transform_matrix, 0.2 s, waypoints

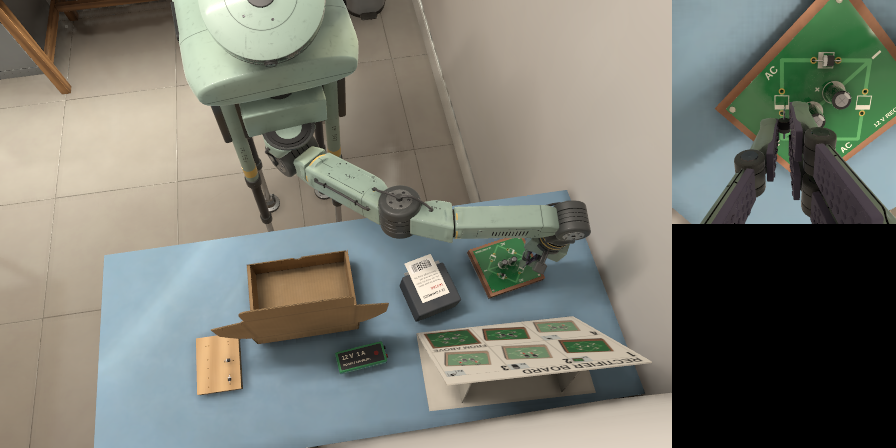R 652 525 93, 0 -1 -100, -66 -75 0, 7. Base. Camera 921 -40 1265, -39 8 -92, 25 97 -2
matrix: 0.751 -0.661 0.004 0.652 -0.660 -0.751 -0.009 0.525 0.009 0.004 -1.000 0.093; gripper: 0.007
base: 0.000 0.000 0.000

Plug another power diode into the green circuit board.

matrix: 0.751 -0.660 0.006 0.654 -0.660 -0.751 -0.004 0.526 0.007 -0.001 -1.000 0.092; gripper: 0.000
